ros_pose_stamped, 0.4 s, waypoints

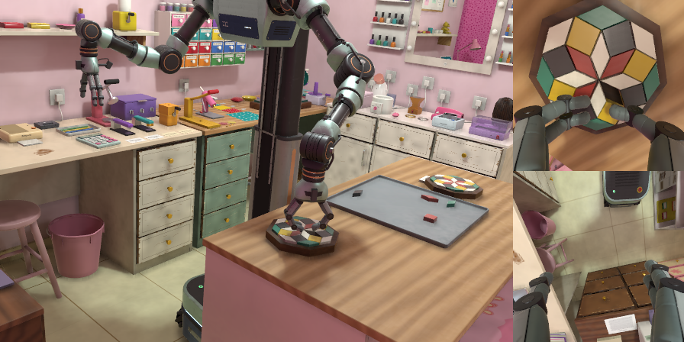R 553 -282 242, 0 0 -100, 0 100 0, 126, tips 0 -75 146, 12 74 147, -12 74 147. L 301 611 46, 0 0 -100, -84 55 0, 23, tips 0 22 130, 12 -18 132, -12 -18 131. Base. Camera 1198 1450 629, -61 -72 -33, -78 62 8
right_pose: {position: {x: 0.5528, y: -0.2820, z: 0.2415}, orientation: {x: 0.001, y: -1.000, z: 0.001, w: 0.001}}
right_gripper: {position: 0.1261}
right_thumb: {thumb_x: 0.0000, thumb_y: -0.0749, thumb_z: 0.1456}
right_index: {index_x: 0.0115, index_y: 0.0737, index_z: 0.1467}
right_middle: {middle_x: -0.0115, middle_y: 0.0737, middle_z: 0.1467}
left_pose: {position: {x: 0.3009, y: 0.6109, z: 0.0457}, orientation: {x: -0.477, y: 0.879, z: 0.001, w: 0.001}}
left_gripper: {position: 0.0232}
left_thumb: {thumb_x: 0.0000, thumb_y: 0.0223, thumb_z: 0.1303}
left_index: {index_x: 0.0115, index_y: -0.0182, index_z: 0.1316}
left_middle: {middle_x: -0.0115, middle_y: -0.0179, middle_z: 0.1310}
base: {forward: 0.0000, left: 0.0000, turn_left: 0.000}

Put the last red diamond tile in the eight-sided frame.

right_pose: {position: {x: 0.5522, y: -0.2818, z: 0.2419}, orientation: {x: 0.001, y: -1.000, z: 0.001, w: 0.001}}
right_index: {index_x: 0.0115, index_y: 0.0736, index_z: 0.1467}
right_middle: {middle_x: -0.0115, middle_y: 0.0736, middle_z: 0.1468}
left_pose: {position: {x: 0.1985, y: 0.6468, z: 0.0633}, orientation: {x: -0.618, y: 0.786, z: 0.002, w: 0.003}}
left_gripper: {position: 0.0309}
left_thumb: {thumb_x: 0.0000, thumb_y: 0.0244, thumb_z: 0.1293}
left_index: {index_x: 0.0115, index_y: -0.0236, index_z: 0.1311}
left_middle: {middle_x: -0.0115, middle_y: -0.0235, middle_z: 0.1310}
base: {forward: -0.0002, left: 0.0002, turn_left: 0.000}
